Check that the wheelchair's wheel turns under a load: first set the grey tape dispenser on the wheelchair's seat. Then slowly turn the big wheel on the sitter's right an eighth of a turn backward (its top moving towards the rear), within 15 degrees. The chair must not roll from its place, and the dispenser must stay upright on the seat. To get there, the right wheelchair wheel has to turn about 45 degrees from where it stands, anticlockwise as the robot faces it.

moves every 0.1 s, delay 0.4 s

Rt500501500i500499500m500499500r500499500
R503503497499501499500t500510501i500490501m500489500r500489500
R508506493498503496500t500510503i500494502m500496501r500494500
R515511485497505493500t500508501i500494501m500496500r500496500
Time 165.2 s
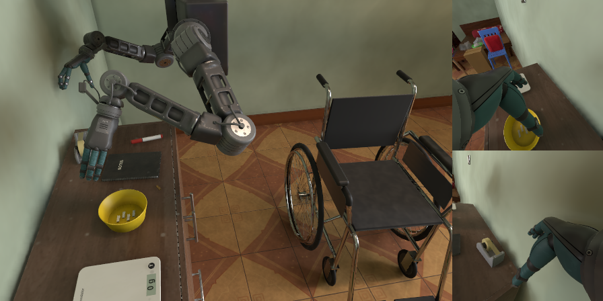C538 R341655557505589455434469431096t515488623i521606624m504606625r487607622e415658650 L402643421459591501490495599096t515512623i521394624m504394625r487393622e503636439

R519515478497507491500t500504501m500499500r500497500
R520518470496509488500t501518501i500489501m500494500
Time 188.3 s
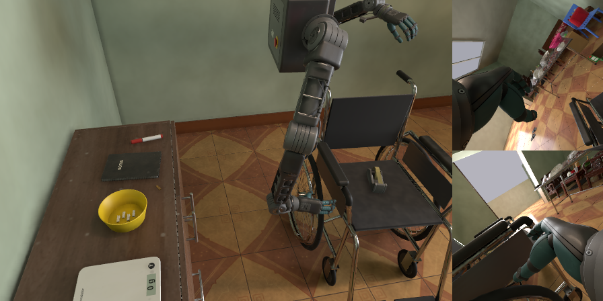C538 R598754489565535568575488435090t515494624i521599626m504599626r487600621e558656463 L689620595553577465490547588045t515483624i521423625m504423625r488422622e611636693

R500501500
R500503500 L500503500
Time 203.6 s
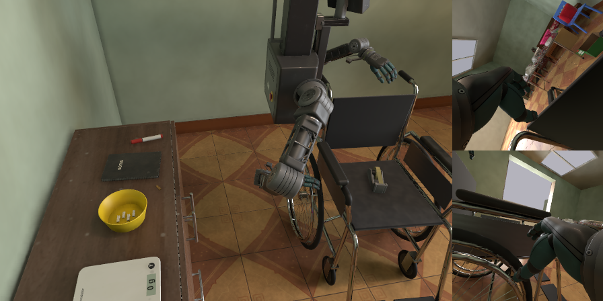C538 R589761516571568521570439463090t515494624i521599626m504599626r488600621e546688446 L686671600554577466491545589048t515485624i521422626m504422625r488421622e611690697

hold
hold
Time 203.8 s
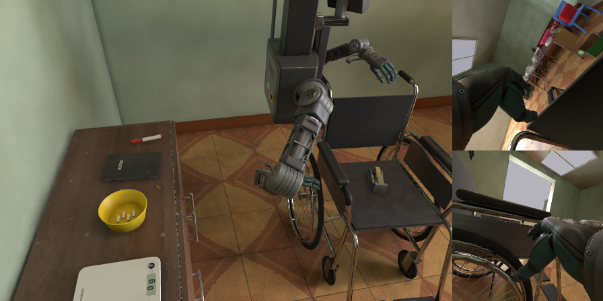C538 R589761516571568522570439463090t515494624i521599626m504599626r488600621e546688446 L686671600553577466491545589048t515485624i521422626m504422625r488421622e611690697

hold
hold
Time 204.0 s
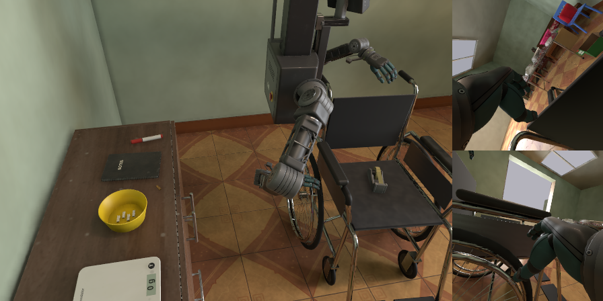C538 R589761516571568521570439463090t515494624i521599626m504599626r488600621e546688446 L686671600554577466491545589048t515484624i521422626m504422625r488421622e611690697

hold
hold
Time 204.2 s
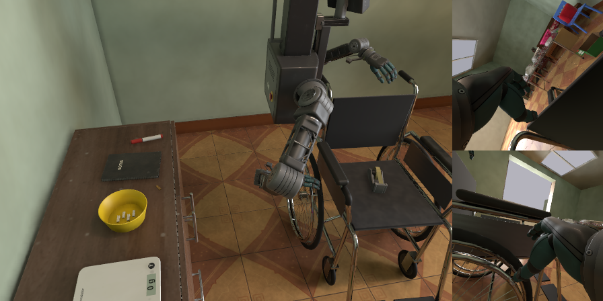C538 R589761516571568521570439463090t515494624i521599626m504599626r488600621e546688446 L686671600553577466491545589048t515485624i521422626m504422625r488421622e611690697

done
